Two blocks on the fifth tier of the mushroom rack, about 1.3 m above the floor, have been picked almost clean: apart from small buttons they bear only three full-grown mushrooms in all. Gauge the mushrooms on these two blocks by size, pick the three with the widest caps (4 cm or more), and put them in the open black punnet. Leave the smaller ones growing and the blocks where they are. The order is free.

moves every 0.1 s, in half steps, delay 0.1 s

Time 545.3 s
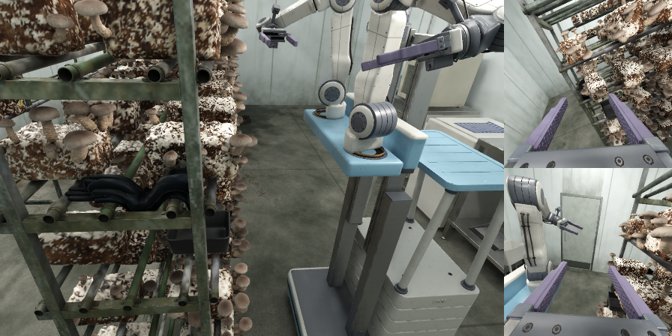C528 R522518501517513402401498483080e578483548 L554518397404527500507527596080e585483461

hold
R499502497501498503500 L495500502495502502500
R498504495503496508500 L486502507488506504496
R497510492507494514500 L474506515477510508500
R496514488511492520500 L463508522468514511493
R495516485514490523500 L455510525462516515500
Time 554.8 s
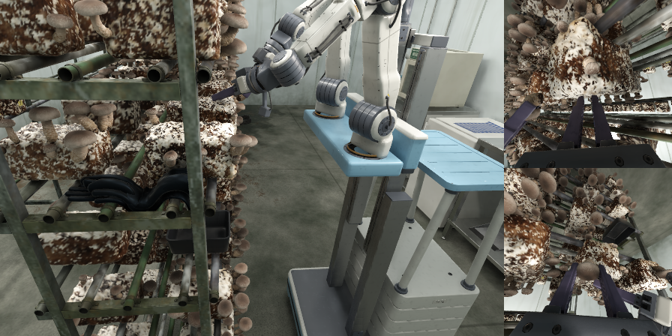C528 R490554475442576471542497409038e577483543 L472553457428543554439495421014e574484448

R566530464505502498500 L550470415497488497500
R573550437507502499500 L554470405497488497513
R566572417508504501500 L552472400496488494500
R552586405507502505500 L549474397497488492507
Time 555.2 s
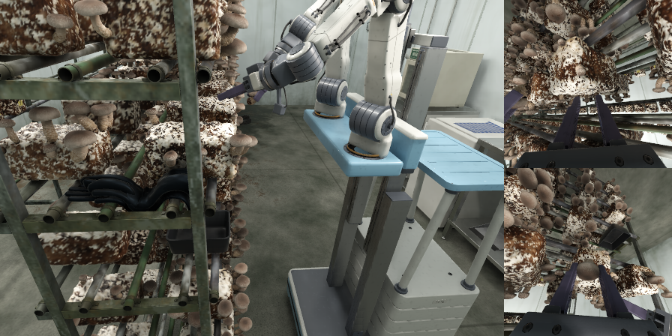C528 R499557471443577473541499409038e578483543 L479548445425545549443495418029e580483449

R529600402506502507500 L543476399495488491500
R510608402505502509500 L539480399493488491506
R494614405503502510500 L532482401492488488500
R480616406502502512500 L526486400492488488507
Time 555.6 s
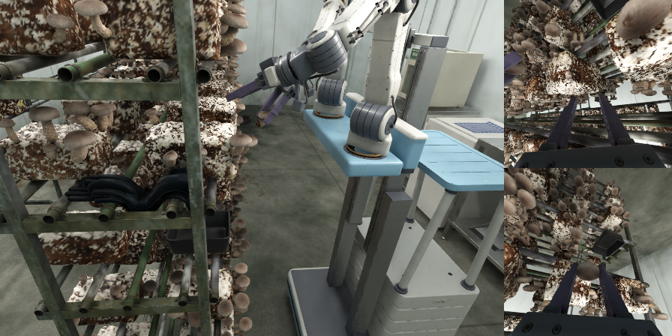C528 R505572457440577478540505408038e572485528 L486544429424549543448495415042e582483449

R469616407502502512500 L521488401491490485500
R460612408501500513500 L520492402491490485507
R448610410500500515500 L518496404491490485500
R439606412500500515500 L518498404491490485507
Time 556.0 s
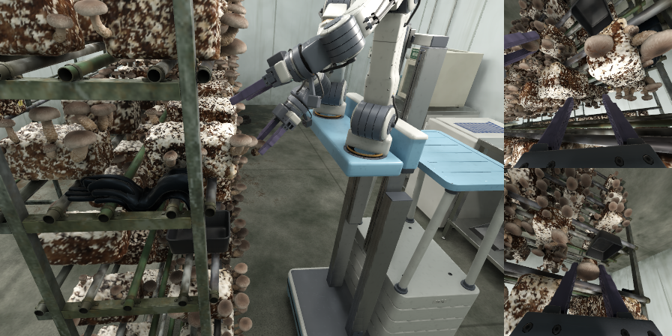C528 R501589442435573480538509408038e565495507 L490542414426556536453494412056e581484445

R430602413500498517500 L515504405491490485500
R424600415498498516500 L515508405492492484504
R423596419498498516500 L518520402490492481500
R426590427498498516500 L519530400491490479500
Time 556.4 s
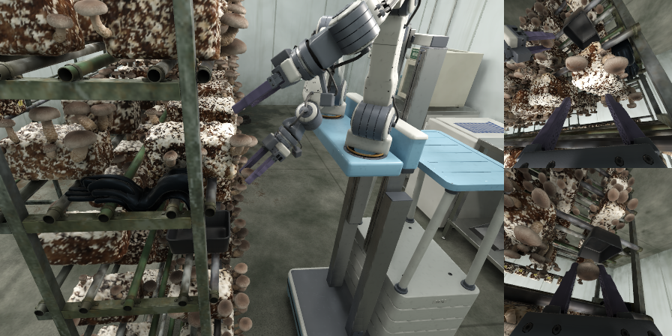C528 R492606429429568480538512408038e557511490 L493542399429563530457494410067e578485439

R437572442 L517540410491490479500
R452552459 L514542428495492481500
R469530476498500504500 L510532454
hold
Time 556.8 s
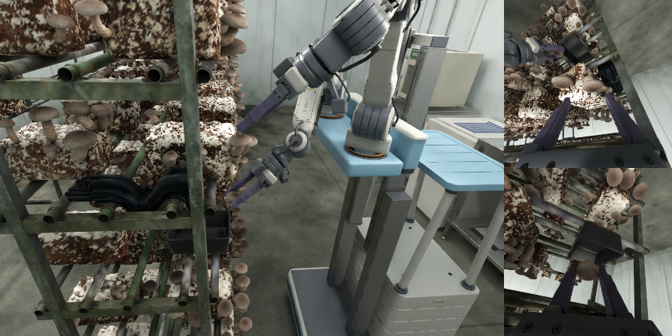C528 R482618419425563479537514408038e551527480 L495548385435572524460495408067e574487431

hold
L501502498498500499500
L500500500
hold
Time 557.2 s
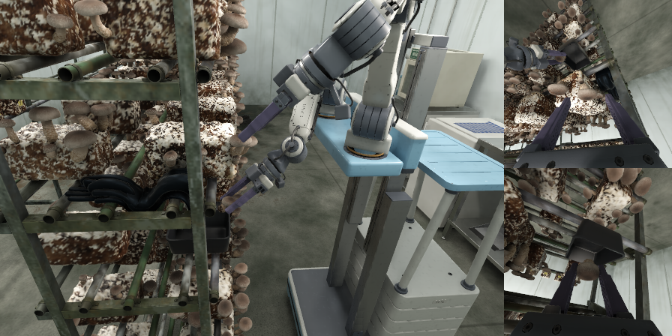C528 R480620417425562479537514408038e550530479 L496550382437574523461495408067e573488429

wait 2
R491504496503502499500
R480508490505502498500
R464520481510504496500
R450530475512504496500
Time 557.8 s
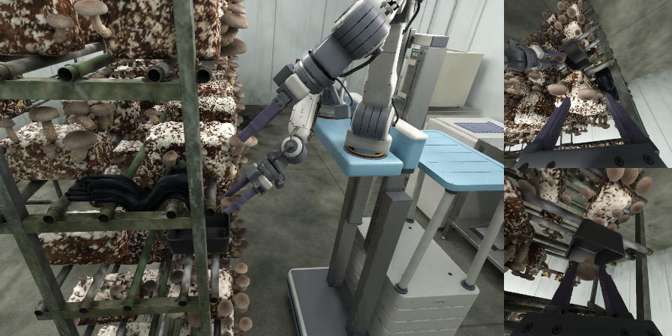C528 R479621417425563480537515408038e550531479 L496550382437574523461495408067e573488429

R447546472506500502500
R446558474496496509500
R438564481489496500500
R427560490486496486500
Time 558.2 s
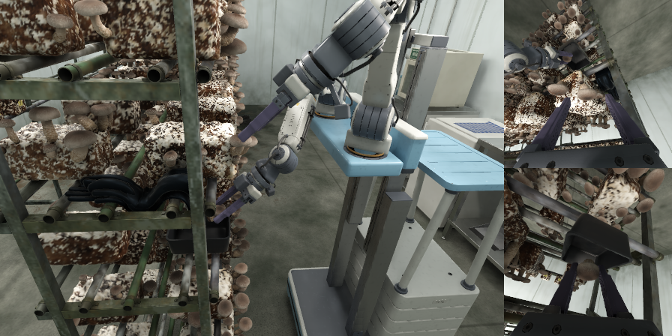C528 R471627413425563483536518409038e546542476 L496550382437574523461495408067e573488429

R419546491484496476500
R421534487483494474500
R437530485484494481500
R454530486487494488511
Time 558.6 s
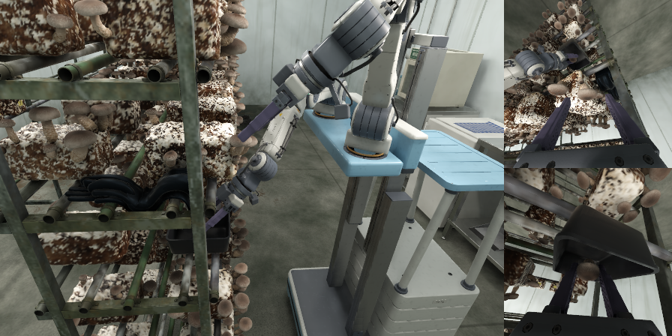C528 R460635411431568477539508408038e538552478 L496550382437574523461495408067e573488429

R474526489
hold
R494506498498500499500
R498502499
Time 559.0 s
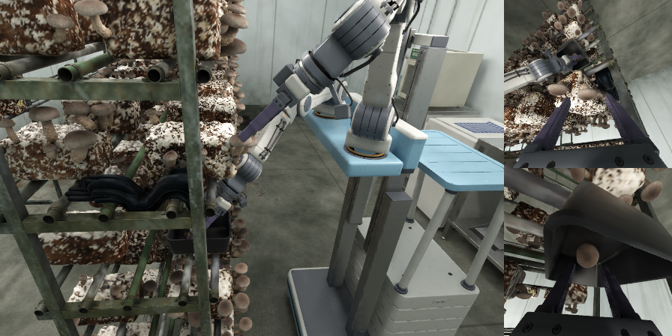C528 R454639409435570472541502409049e533560480 L496550382437574523461495408067e573488429

hold
hold
hold
hold
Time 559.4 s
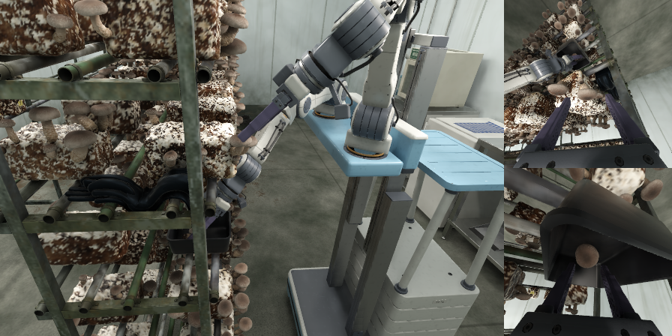C528 R454639409435570472541501409049e533560480 L496550382437574523461495408067e573488429

R513482505
R529462509502498501500
R557440514507496505500
R581430518511492511500
R602424520513486516500
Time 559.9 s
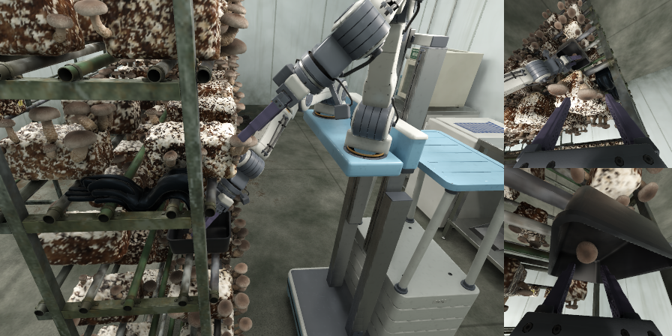C528 R457635410435570472542502409049e535553480 L496550382437574523461495408067e573488429

R614420518512482518497
R620416512508478518500
R623412507501474518496
R618404501496472516500
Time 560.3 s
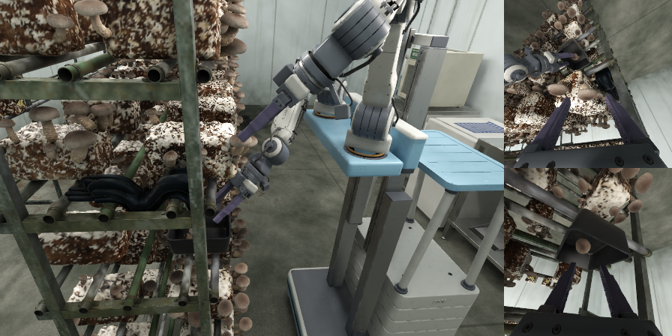C528 R473623412431566470548512413046e544533480 L496550382437574523461495408067e573488429

R612396496490470513496
R600386493485470511500
R589378493480470511496
R577368492478472511500
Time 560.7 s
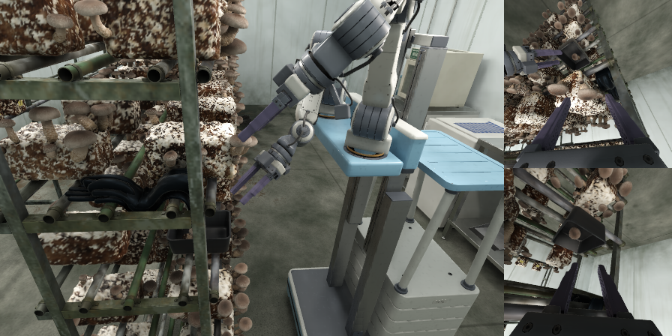C528 R491607412431559457560513421038e555517486 L496550382437574523461495408067e573488429

R568362493476472512496
R557356493478476512500
R545354495479480513496
R532350491484488513500
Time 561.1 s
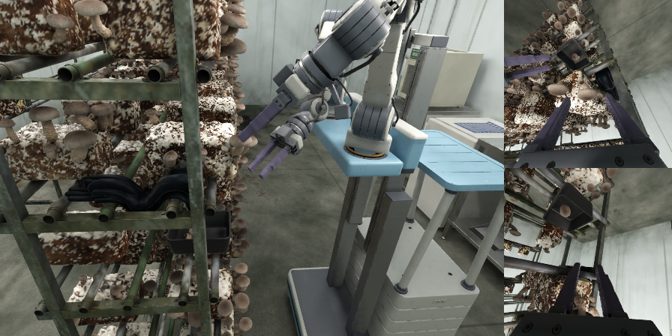C528 R502587411435548441570508430030e562503496 L496550382437574523461495408067e573488429

R515352489490496513497
R493366484495504511500
R472384478501510509497
R450408473504512506500
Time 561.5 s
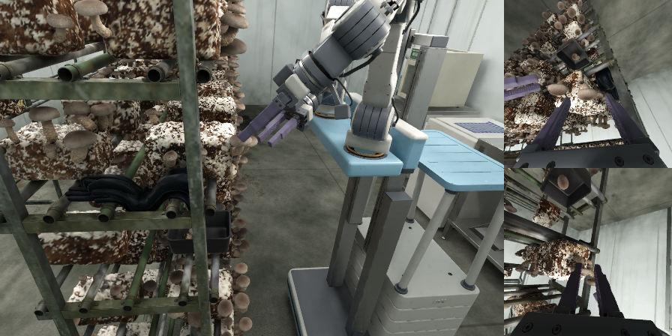C528 R505564409435540435573508432023e567495506 L496550382437574523461495408067e573488429

R433426468507514505500
R419446465508512501500
R410460461509510499495
R404472461510506497500
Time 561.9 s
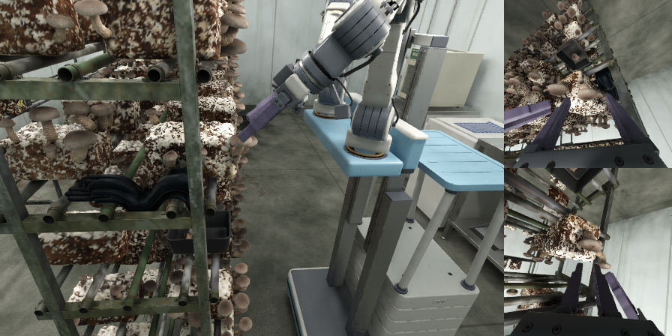C528 R496551405430540441568512427020e565496505 L496550382437574523461495408067e573488429

R398482459510504497500
R397494460507500499500
R403508463504498500500
R425526472503496499500
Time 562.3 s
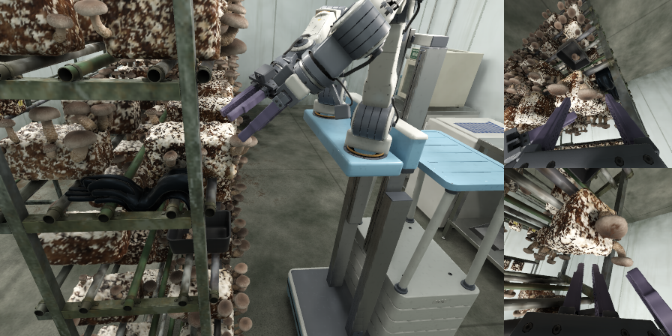C528 R481548399428544445566515426015e558503498 L496550382437574523461495408067e573488429

R451540482
R476534490
R489522495
R496508498
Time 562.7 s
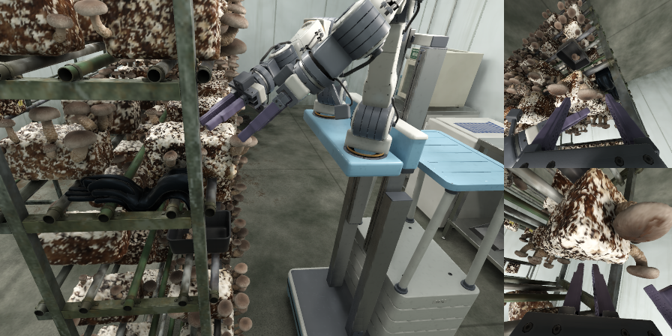C528 R471552395430545445567515427015e551510493 L496550382437574523461495408067e573488429

hold
hold
R500504500 L484518508500500500494
R500508500 L468536515
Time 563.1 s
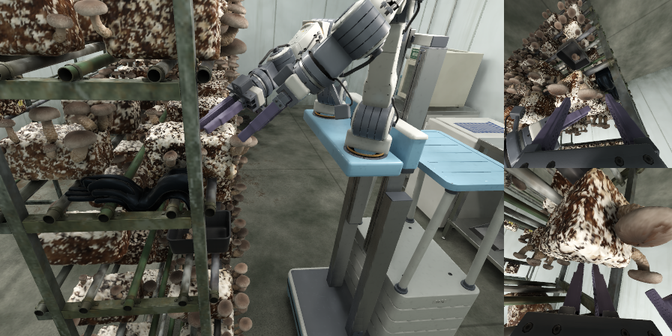C528 R471553395430545445567515427015e551511493 L496550382437574523461495408067e573488429

R500512500 L458548519
R500514500 L458548518500500500494
L469534513
R500516500
